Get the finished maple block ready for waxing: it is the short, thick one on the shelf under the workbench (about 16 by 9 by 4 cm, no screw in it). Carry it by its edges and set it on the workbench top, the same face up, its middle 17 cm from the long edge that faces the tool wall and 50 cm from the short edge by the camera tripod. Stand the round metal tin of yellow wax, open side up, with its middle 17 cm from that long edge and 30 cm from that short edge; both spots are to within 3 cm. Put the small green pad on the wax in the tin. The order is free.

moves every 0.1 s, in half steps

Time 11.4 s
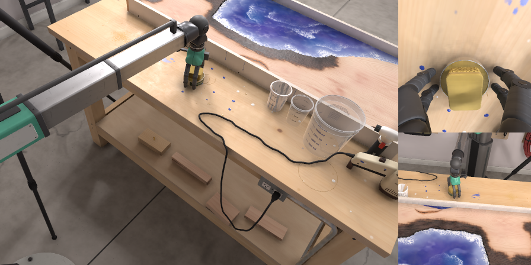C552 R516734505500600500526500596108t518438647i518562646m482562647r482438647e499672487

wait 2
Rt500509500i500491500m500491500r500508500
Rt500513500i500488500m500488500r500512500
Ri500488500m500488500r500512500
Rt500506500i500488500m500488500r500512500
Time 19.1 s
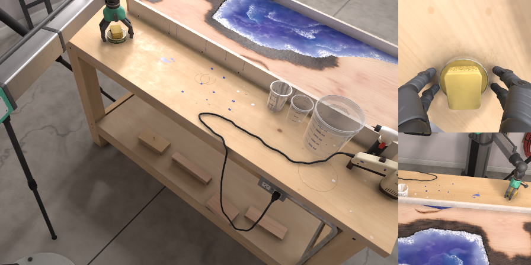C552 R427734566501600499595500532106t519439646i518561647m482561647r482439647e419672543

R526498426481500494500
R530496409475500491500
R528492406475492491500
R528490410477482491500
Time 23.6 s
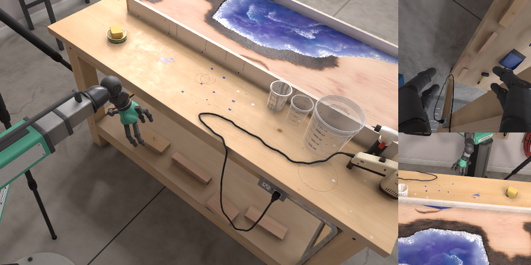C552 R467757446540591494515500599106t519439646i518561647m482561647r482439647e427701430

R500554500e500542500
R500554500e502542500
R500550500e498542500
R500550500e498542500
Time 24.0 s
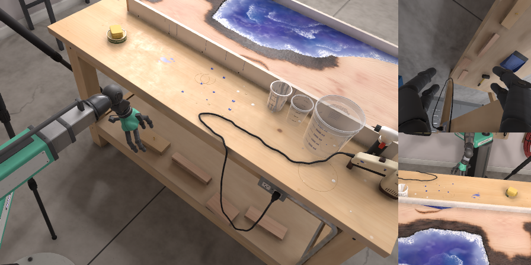C552 R467768446540591494515500599106t519439646i518561647m482561647r482439647e427711430

R500552500e500542500
R500554500e502542500
R500554500e502542500
R500554500e500542500
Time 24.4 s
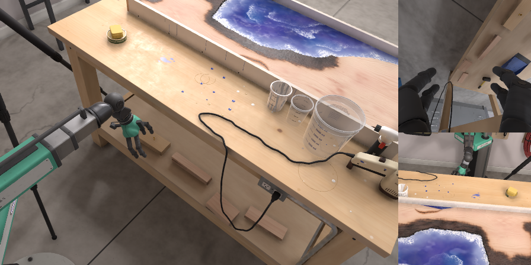C552 R467778446540592494515500599106t519439646i518561647m482561647r482439647e428721430

R500552500e498542500
R500552500e500542500
R500552500e500542500
R500552500e500542500
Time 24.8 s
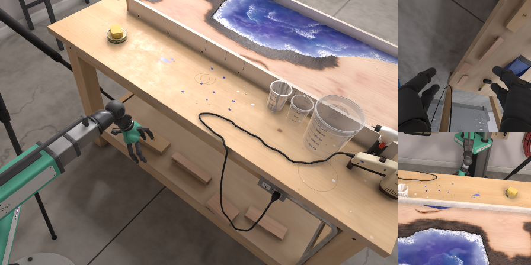C552 R467788446540591494515500599106t519439646i518561647m482561647r482439647e427731430

R500552500e500542500
R500552500e500542500
R500552500e500542500
R500554500e500542500
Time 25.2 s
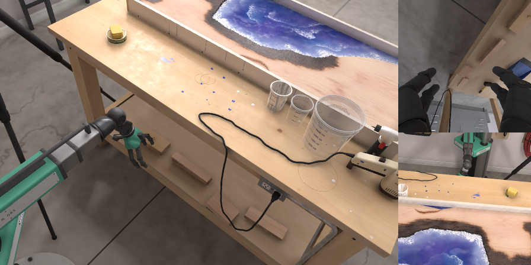C552 R467797446540591494515500599106t519439646i518561647m482561647r482439647e427741430

R500552500e500542500
R500552500e500542500
R500552500e500542500
R500552500e500542500
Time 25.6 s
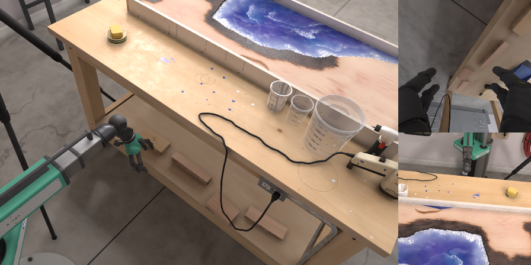C552 R467807446540591494515500599106t519439646i518561647m482561647r482439647e427751430

R500552500e500542500
R500552500e500542500
R500552500e500542500
R500550500e500542500
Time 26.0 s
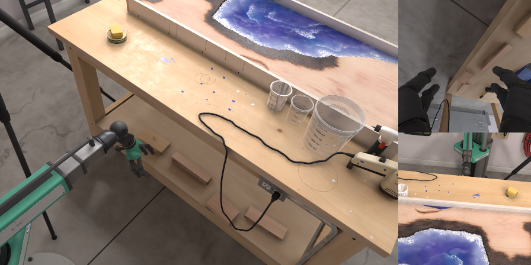C552 R467818446540591494515500599106t519439646i518561647m482561647r482439647e427761430

R500548500e498542500
R500542500e494542501
R500534500e494536501
R500524500e498524500
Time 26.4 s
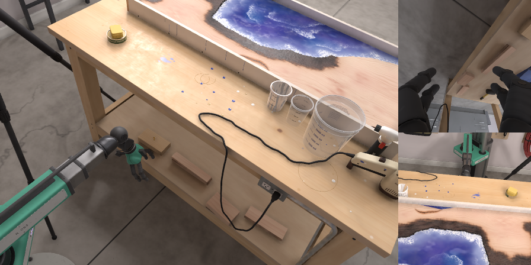C552 R468827446541591494515500599106t519439646i518561647m482561647r482439647e427770430

R500514500e498514500
R500508500e498508500
hold
hold
hold
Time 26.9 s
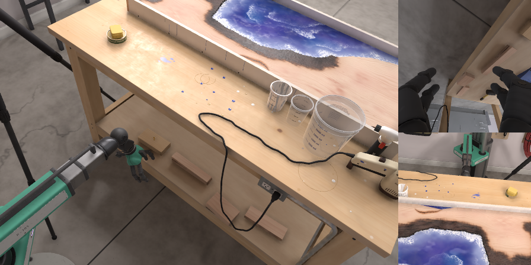C552 R467828446541591494515500599106t519439646i518561647m482561647r482439647e427772430

R500504500
R500512500e498512500
R500522500e498522500
R500532500e498532500
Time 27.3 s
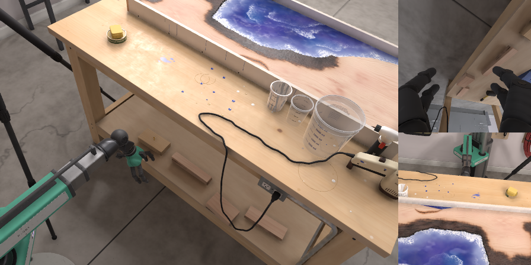C552 R467832446541591494515500599106t519439646i518561647m482561647r482439647e427775430

R500542500e500538500
R500550500e502544500
R500556500e506544501
R500556500e504542500
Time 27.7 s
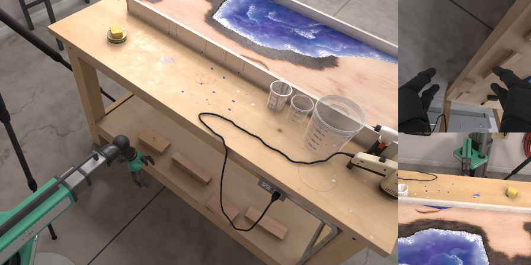C552 R467841446540591494515500599106t519439646i518561647m482561647r482439647e427784430

R500552500e500542500
R500552500e500542500
R500552500e500542500
R500552500e500542500
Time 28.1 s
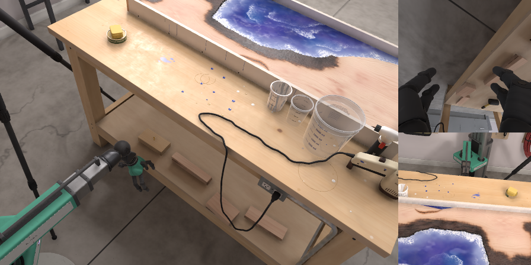C552 R467851446540591494515500599106t519439646i518561647m482561647r482439647e427794430

R500550500e500542500
R500554500e500542500
R500554500e500542500
R500552500e500542500
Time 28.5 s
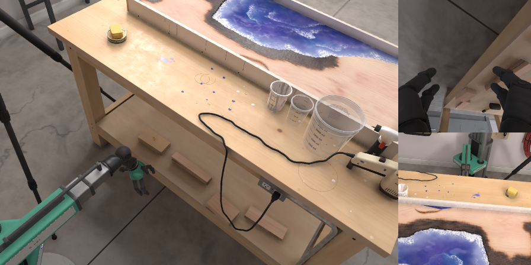C552 R467862446540592494515500599106t519439646i518561647m482561647r482439647e428804430

R500552500e500542500
R500552500e500542500
R500552500e500542500
R500552500e500542500
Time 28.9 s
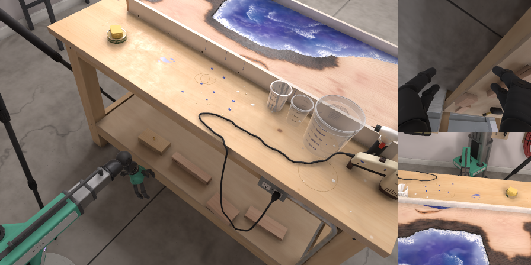C552 R467871446540591494515500599106t519439646i518561647m482561647r482439647e427814430

R500552500e500542500
R500550500e500542500
R500546500e496542502
R500536500e494540501
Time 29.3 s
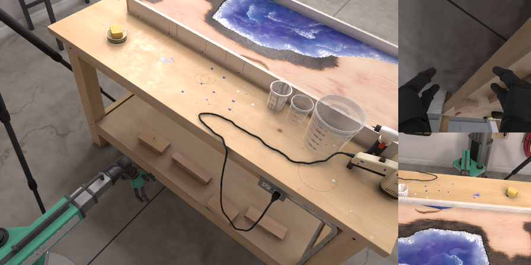C552 R467882446541591494515500599106t519439646i518561647m482561647r482439647e427824430

R500522500e496524502
R500508500e498510500
hold
hold
R531500495500506500500t500494500i500506500m500506500r500494500
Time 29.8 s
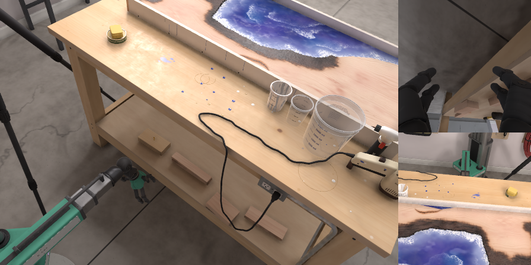C552 R467883446541591494515500599106t519439646i518561647m482561647r482439647e427828430

R561500490500512500500t500492500i500508500m500508500r500492500
R582500489500516500500
R594500486500518500500
R598500484500518500500
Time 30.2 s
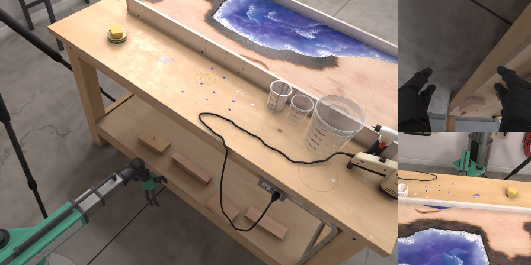C552 R482883444541591490524500597122t519431646i518569647m482569647r482432647e443828431

R598500484498518498500
R598500484498518498500
R598500484500518500500
R598498484500518500500
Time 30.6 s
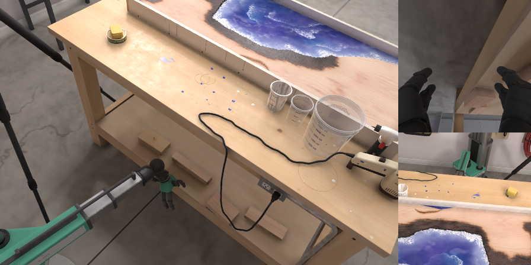C552 R507884439538591483539500592122t519431646i518569647m482569647r482431647e464828433

R598498484500518500500
R598498484500518498500
R598500484500518498500
R598500486500520500500
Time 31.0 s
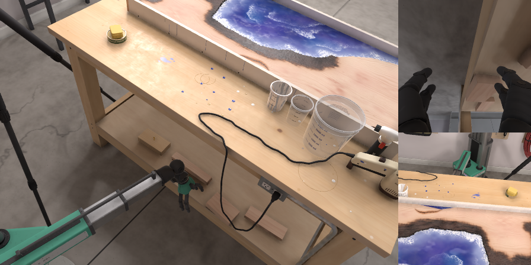C552 R528883436536591478552500586122t519431646i518569647m482569647r482431647e486828434

R600500485500520500500
R598500484500518500500
R596500484498516500500
R592498486498514498500
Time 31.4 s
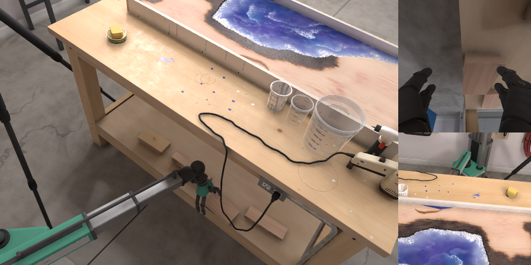C552 R550883433532591473564501577122t519431646i518569647m482569647r482431647e510828435

R584500489500510498500
R564500489
R545500493
R525500497
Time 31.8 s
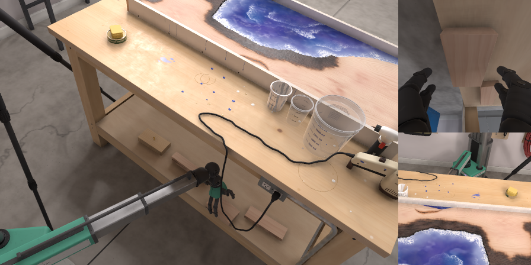C552 R564883430531591472567500574122t519431646i518569647m482569647r482431647e525828435

R510500497
hold
R500500500
hold
hold
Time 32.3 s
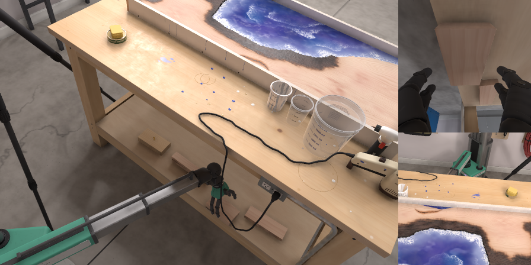C552 R567883430531591472567500574122t519431646i518569647m482569647r482431647e526828435

R500504500
R500518500e500518500
R500536500e502534500
R500546500e502544500
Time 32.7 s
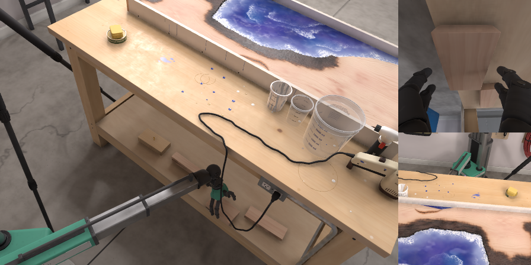C552 R567887430531591472567500574122t519431646i518569647m482569647r482431647e526832435

R500546500e502544500
R500538500e500538500
R500522500e500522500
hold
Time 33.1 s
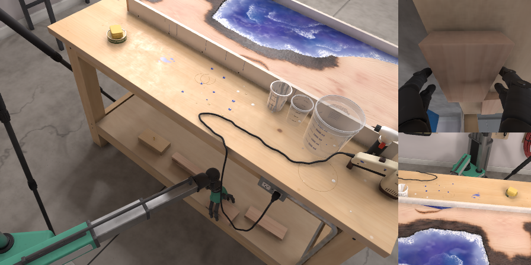C552 R567895430531591472567500574122t519431646i518569647m482569647r482431647e526840435

hold
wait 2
Rt500506500i500495500m500495500r500505500
Rt500513500i500488500m500488500r500512500
Ri500488500m500488500
